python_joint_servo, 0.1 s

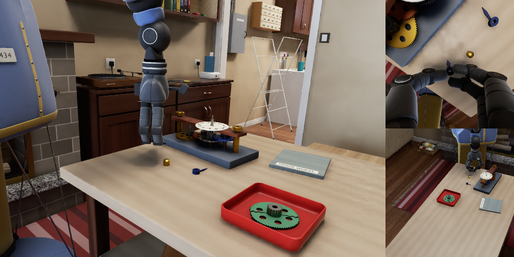R joints 124 30 -124 123 -61 16 -99, 631 -119 44, 0 1 -100, 14 -99 -1, 5, tips 0 -17 159, 15 15 161, -15 7 158. Torso joints 512. Camera 845 -823 278, -15 95 -26, 98 17 4
arm.servo_j([2.161, 0.524, -2.161, 2.152, -1.070, 0.271, -1.730])
arm.gripper.move(0.005)
arm.move_thumb(0.000, -0.017, 0.159)
arm.move_index(0.015, 0.015, 0.161)
arm.move_middle(-0.015, 0.007, 0.158)
torso.move(0.512)

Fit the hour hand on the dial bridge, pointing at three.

arm.servo_j([2.166, 0.487, -2.118, 2.060, -1.112, 0.335, -1.511])
arm.gripper.move(0.000)
arm.move_thumb(0.000, -0.013, 0.157)
arm.move_index(0.015, 0.008, 0.158)
arm.move_middle(-0.015, 0.008, 0.159)
